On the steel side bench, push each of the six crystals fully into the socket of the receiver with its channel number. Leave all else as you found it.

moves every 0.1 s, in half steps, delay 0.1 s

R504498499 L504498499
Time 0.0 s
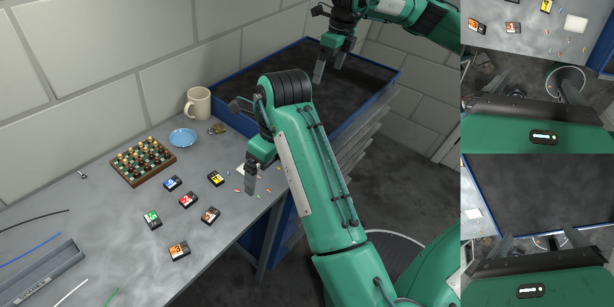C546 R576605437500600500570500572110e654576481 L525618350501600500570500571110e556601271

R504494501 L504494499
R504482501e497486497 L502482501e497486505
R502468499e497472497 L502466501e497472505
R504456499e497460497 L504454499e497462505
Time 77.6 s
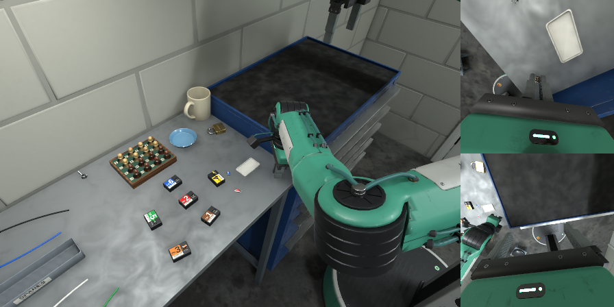C546 R576575437500600500570500571110e654546481 L541658386500600500490500600010e545575297

L502488499501500487500
L501484498502500475500
L502486499504500458500
L504488499506500443500
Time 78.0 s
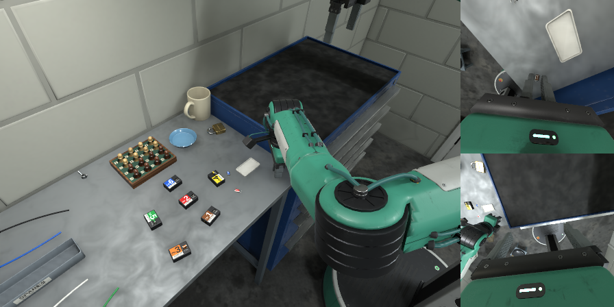C546 R576575437500600500570500571110e654546481 L541656386513599501490500600016e545575296

L502488499506500434500
L500490500506500434500
L502494501506500434500
L502496501506500436500
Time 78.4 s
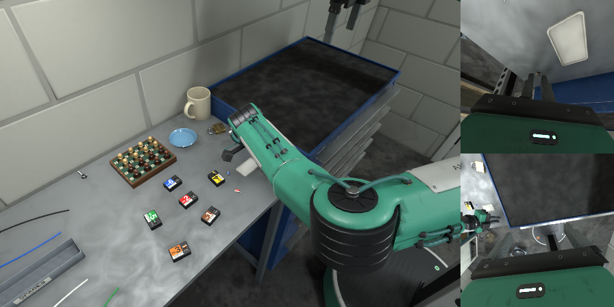C546 R575575437500600500570500571110e654546481 L541655385553585505490500600016e544579300

L502498501506500445500e496536555
L502498499505500455500
L504498499503500472500
L506500498500500485500
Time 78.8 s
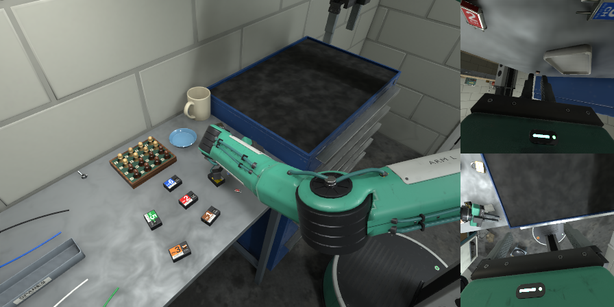C546 R575575437500600500570500571110e655546481 L540654386584553509490499600016e543588310

hold
L504498501
hold
hold
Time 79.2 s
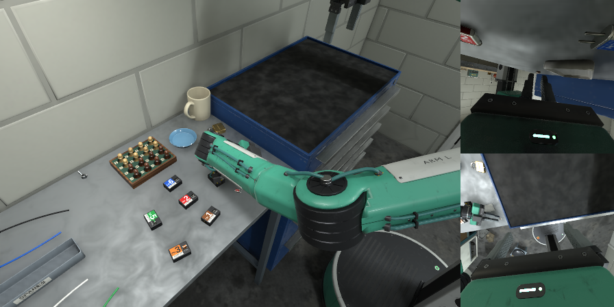C546 R576575437500600500570500571110e655546481 L541655386586550509490500600016e543588311

hold
L506504500
L510508499500502500500
L510508499
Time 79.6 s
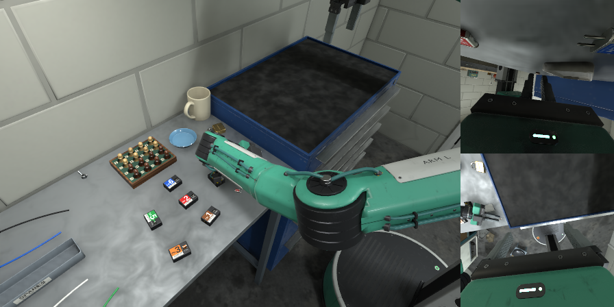C546 R576575437500600500570500571110e655546481 L541656386586550508490500600016e544589311

L506506500
hold
hold
L502502499500500500500
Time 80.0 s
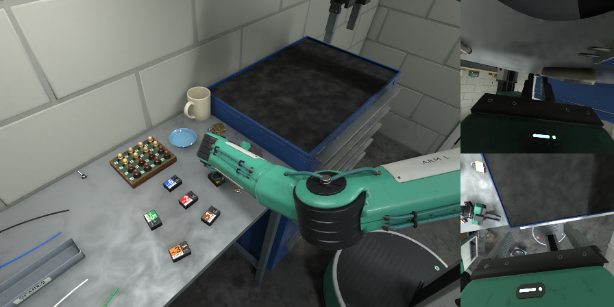C546 R576575437500600500570500571110e654546481 L542656386586550508491500600016e544589312

hold
hold
L504500499500500500497
hold
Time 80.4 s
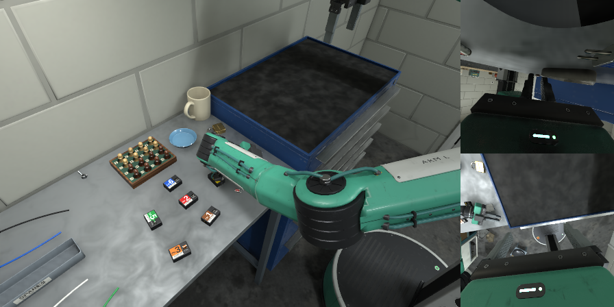C546 R576575437500600500570500571110e654546481 L542656386587549508491500600014e544590312

hold
L502500501501500502497
hold
hold
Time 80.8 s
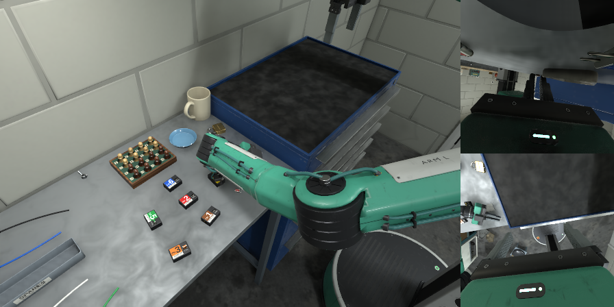C546 R576575437500600500570500571110e654546481 L542656386587549508491500600011e544590312

hold
hold
L494488491499504513497
L480476480499512527500
L460468465499520546500
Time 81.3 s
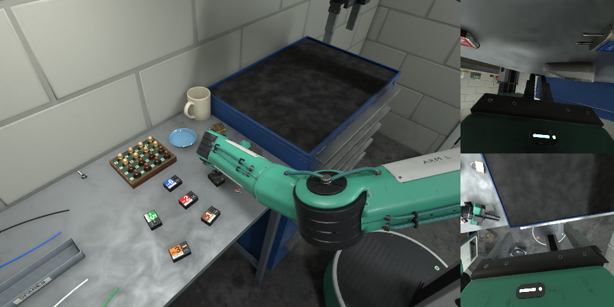C546 R575575438500600500570500571110e654546481 L540655384584555505494500600010e543588311

L449470453501526560500
L441474447505530567500
L438478446509532566500
L437482446513532565500e517460430
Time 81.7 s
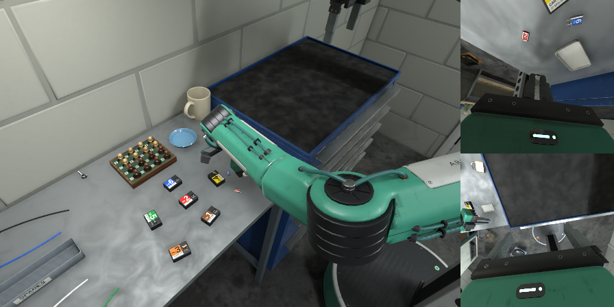C546 R576575437500600500570500571110e654546481 L526649373546588492517500598010e544576297

L437486446515530566500
L435488447519530565500
L435490447522530562500
L435492447526530561500
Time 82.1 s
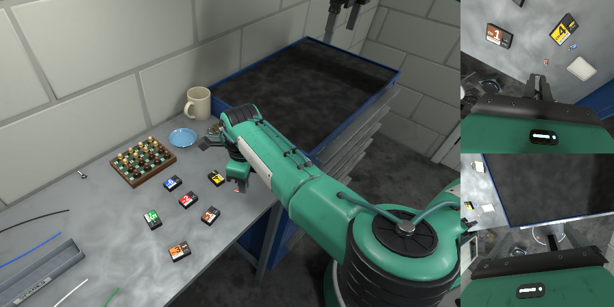C546 R576575437500600500570500571110e654546481 L512647361498600501540500592010e552570278

L435494449530530558500
L443496457529528550500
L456500466525522539500
L474504478517514525500
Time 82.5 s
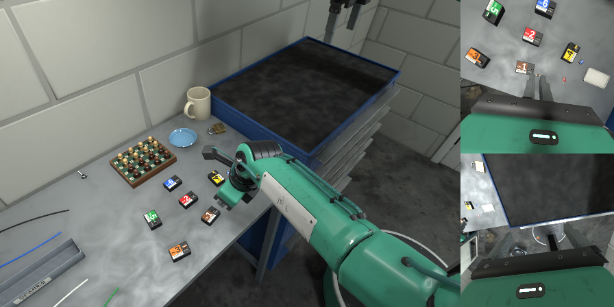C546 R576575437500600500570500571110e655546481 L500647352467592522556500583010e561569264

L487506489509506512500
L497502497503502505500
hold
hold
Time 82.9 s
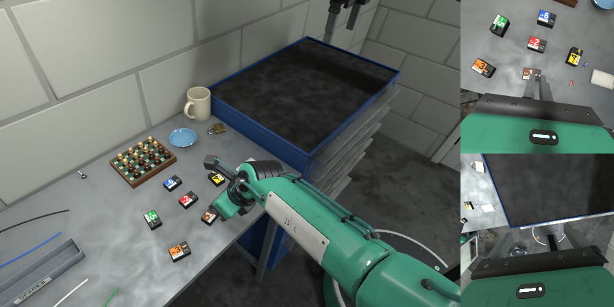C546 R575575437500600500570500571110e655546481 L497648350460587529560501580010e565568259

L502498499
hold
L502498499
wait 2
L502506501500494500500
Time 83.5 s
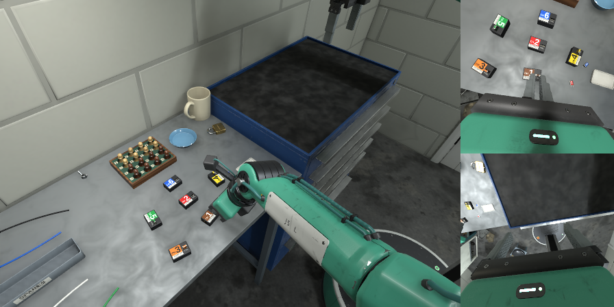C546 R575575437500600500570500571110e654546481 L497648350460587529560501580010e565568259

L503516503500488500500
L503516503
L502510501
hold
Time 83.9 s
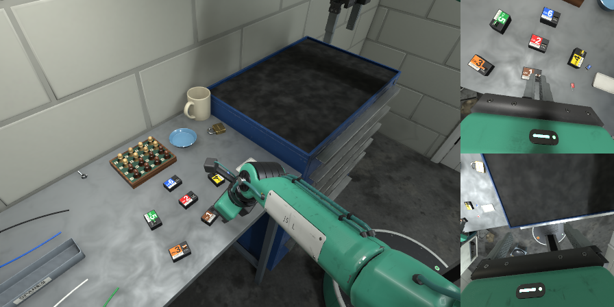C546 R575575437500600500570500571110e655546481 L497651351459587527555501583010e564569260

hold
hold
hold
hold
L502500501499490498496
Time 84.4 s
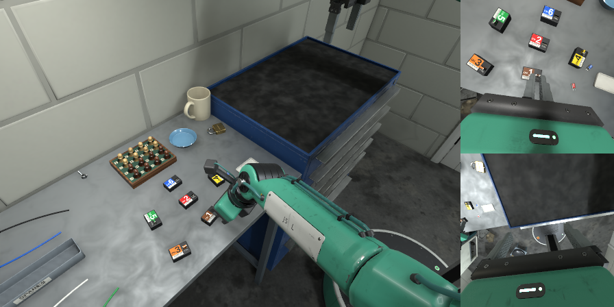C546 R576575437500600500570500571110e655546481 L497651350459587527556501583010e564569260

L502502501499482498500
L504504501
L504504501500496500500
L504504499500502500500
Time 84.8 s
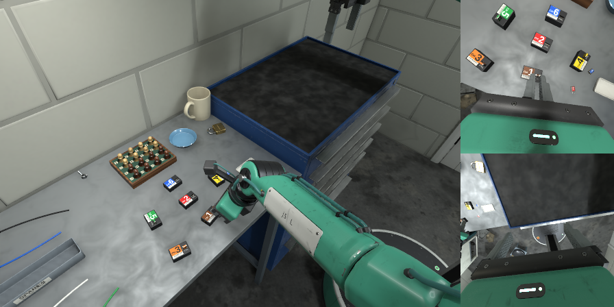C546 R575575437500600500570500571110e655546481 L497652351458588523549500587009e563569262

L502504499500506500500
L502504499500510500500
L501506498500514500500
L501506498500516500500
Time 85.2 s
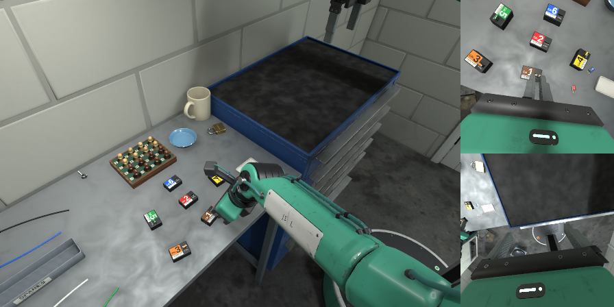C546 R576575437500600500570500571110e654546481 L497653351459587526553500585009e563569261

L503504497498514501500
hold
L504502499499502498500
hold
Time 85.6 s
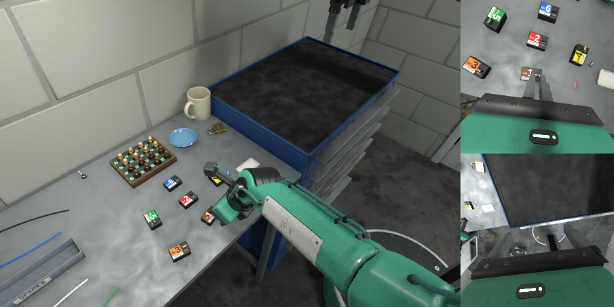C546 R576575437500600500570500571110e654546481 L497653350460587529560500580009e564569261

hold
L504504499498494501500
L504504499498488499500
L504504499497486495500
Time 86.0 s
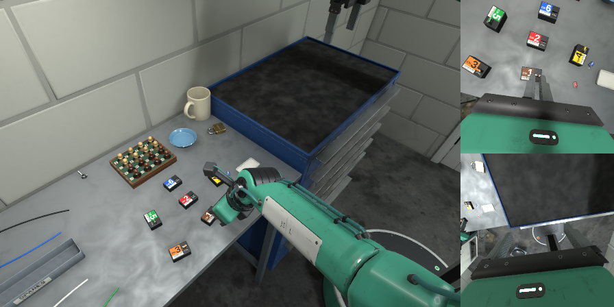C546 R576575437500600500570500571110e654546481 L497653351459587528557501582009e563569261

L504504499493488489500
L503504497489496482500
L503502497486504477500
L503502497483504473500e472500536
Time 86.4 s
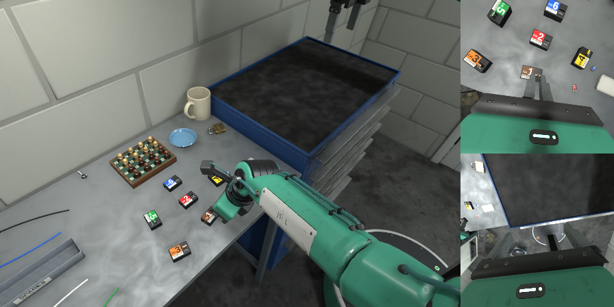C546 R576575437500600500570500571110e654546481 L497653351464591522552500585009e562570263

L506502498480502472500
L506504498480500470500
L506506498480500470500
L506508498482500472500
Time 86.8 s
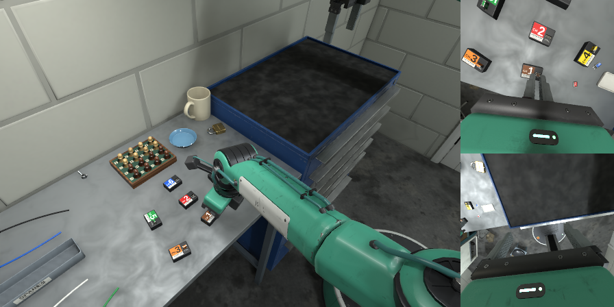C546 R576575437500600500570500572110e654546481 L497654350484598510554500584009e556570271

L506508498485500475500
L506508498490502486500
hold
hold
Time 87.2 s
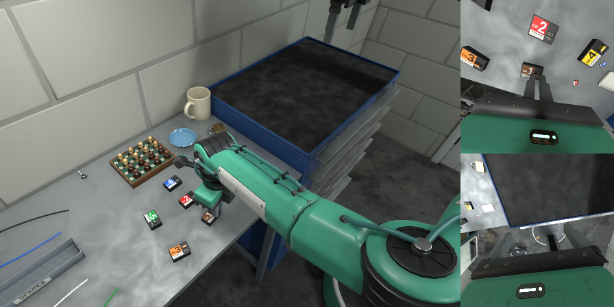C546 R576575437500600500570500571110e654546481 L498654350500600500554500584010e552571279

L504504499499500498510
L504500499499500498506
L504486499
L506474500500498500500
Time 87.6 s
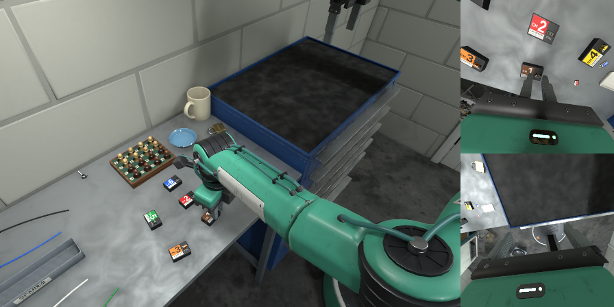C546 R575575437500600500570500571110e655546481 L498655350501600499554500584016e552572279

L511466512500494500500
L522468527500486500500
L539480556501474502500
L553494577501464502500e481498538
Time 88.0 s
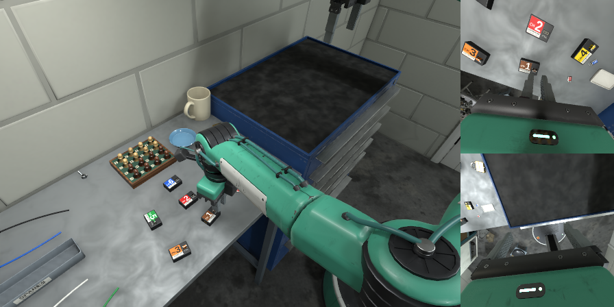C546 R576575437500600500570500571110e655546481 L500649353501600500550500587016e552571279

L551508576501464502500
L540514560501472502500
L525516535502482499500
L512512513502492499500
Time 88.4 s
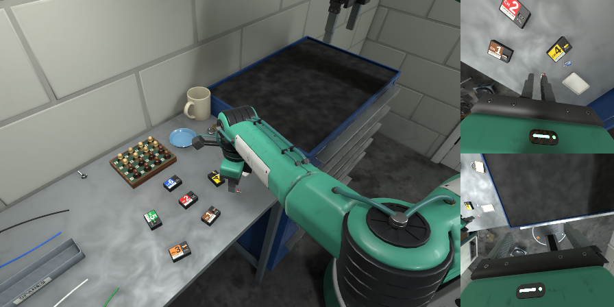C546 R575575438500600500570500571110e654546481 L510651369500600499525501597016e548571287

hold
L504500501
hold
hold
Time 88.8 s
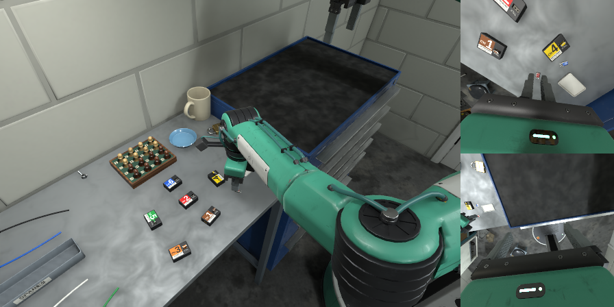C546 R575575437500600500570500572110e654546481 L511652370500600500523500597016e548572287

hold
hold
L504508499500502500500
L505520503498504501500
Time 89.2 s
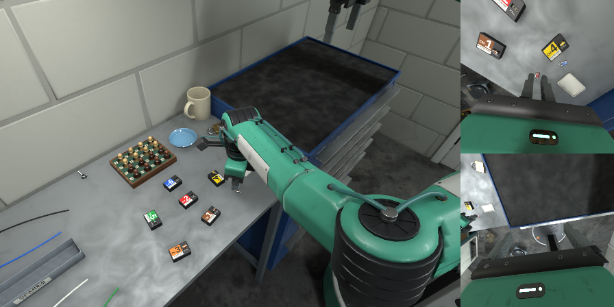C546 R576575437500600500570500571110e655546481 L511652370500600500524500597016e548572287

L507522502
L506518500500502500500
L506514498
L504510499
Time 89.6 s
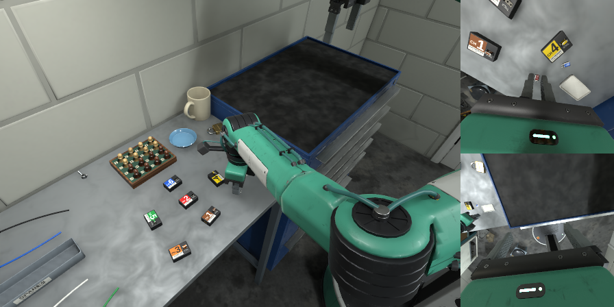C546 R575575437500600500570500571110e654546481 L511657370500600500526500597016e547573289

L504506499
L504504501
hold
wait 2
L504502501500500500497
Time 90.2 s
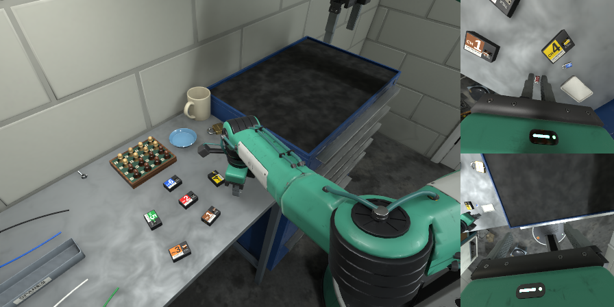C546 R576575437500600500570500571110e654546481 L511659370500600500526500597015e547574289

L504500501
L502500499500500500497
hold
hold
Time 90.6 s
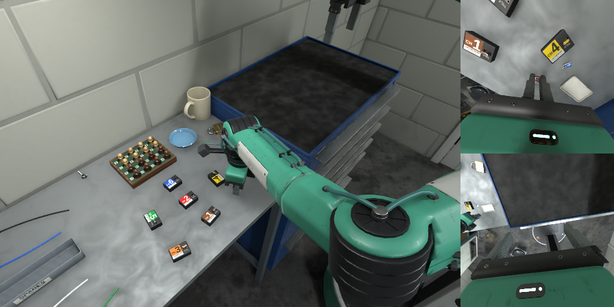C546 R576575437500600500570500571110e654546481 L512659370501600500526500597010e547574289

hold
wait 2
L520486505498490501500
L540474512500476500500
L571472525501458502500
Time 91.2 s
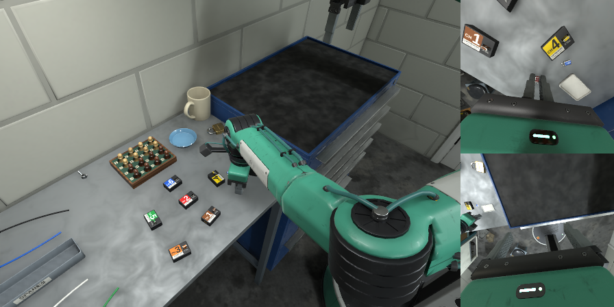C546 R575575437500600500570500571110e654546481 L515656371501600500517500598010e547573288

L594484536501444502500
L594498536501444502500e494500516
L575510528502454499500
L546512517502472499500
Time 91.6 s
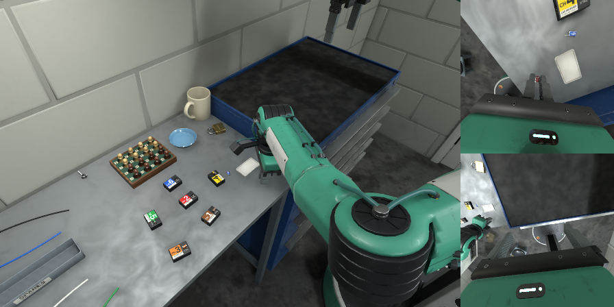C546 R576575438500600500570500571110e655546481 L533655379500600500479500598010e547573290

L522512507500486500500
L509508502
L504506501
hold
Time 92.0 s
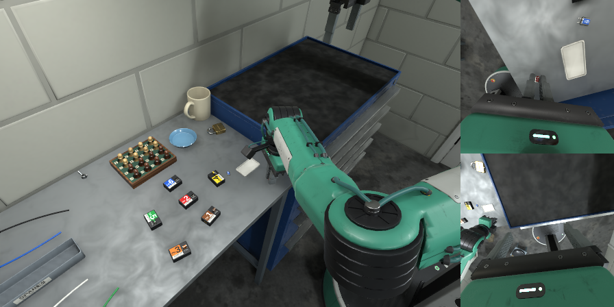C546 R575575437500600500570500571110e654546481 L536658380500600500473500596010e546575291

L504500499
hold
hold
L502496499500500500505
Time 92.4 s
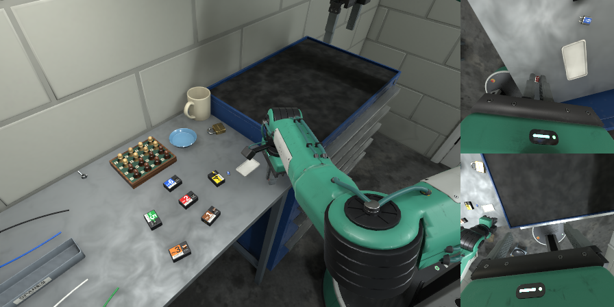C546 R576575437500600500570500571110e654546481 L536658379500600500473500596010e546575291

L502492499499500498500
L502488499503500489500
L502486499508500475500
L502486499512500458500
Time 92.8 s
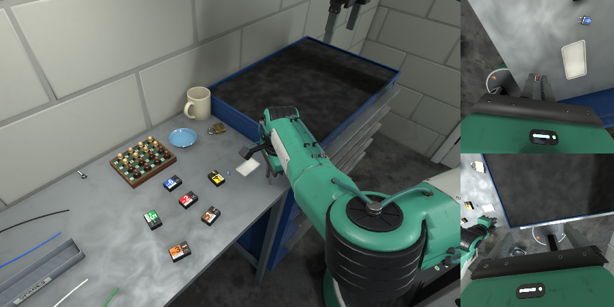C546 R576575437500600500570500571110e654546481 L536657379506600502473500596015e547574290

L502486499515500445500
L500488500517500438500
L500492500518500435500
L500494500519500437500
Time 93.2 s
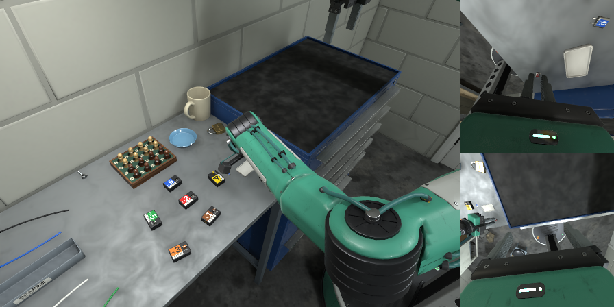C546 R575575437500600500570500571110e654546481 L535655379546588513473500596015e547577290

L502494501517500440500
L504496501515500447500e492536548
L504498501511500456500
L504500499507500471500
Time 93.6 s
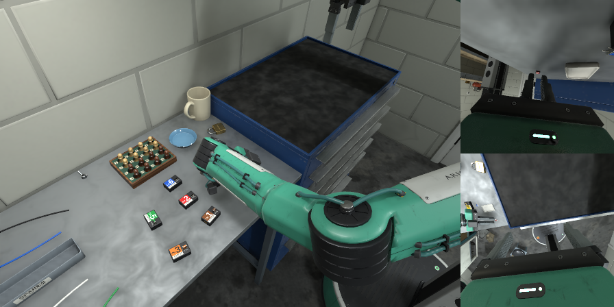C546 R575575437500600500570500571110e655546481 L535654379578559523473499596015e546584298

L504500499503502487500
L504498501501500496500
hold
L504498499
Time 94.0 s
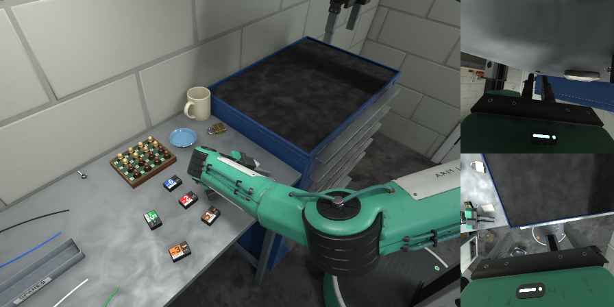C546 R576575437500600500570500571110e655546481 L535655379583550524473500596015e545588302

hold
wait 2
L506504500
L511508501500498500500
L511508501
